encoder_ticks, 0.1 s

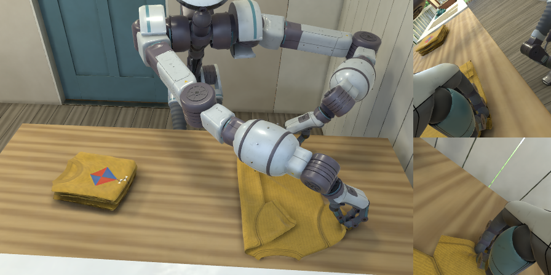R joints 119 -14 -80 30 102 -61 -45, 898 332 21, 0 1 -100, 15 99 1, 0, tips 22 56 148, 30 72 153, 6 69 151. L joints 95 77 -63 120 115 -71 -63, 544 294 21, 0 0 -100, 15 99 0, 0, tips 21 -59 147, 29 -70 152, 6 -69 151. Torso joints 278. Base. Camera 1558 -196 944, -77 12 -63, 15 99 0
3403,1891,1133,2385,3212,1356,1533,0,22,56,148,30,72,153,6,69,151,3127,2922,1333,3411,3353,1237,1336,0,21,-59,147,29,-70,152,6,-69,151,278,0,0,2048

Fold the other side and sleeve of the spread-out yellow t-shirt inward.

3402,1900,1132,2400,3210,1357,1540,0,25,72,141,30,56,147,6,66,150,3127,2919,1333,3412,3351,1238,1339,0,25,-73,141,29,-55,146,6,-65,150,277,0,0,2048
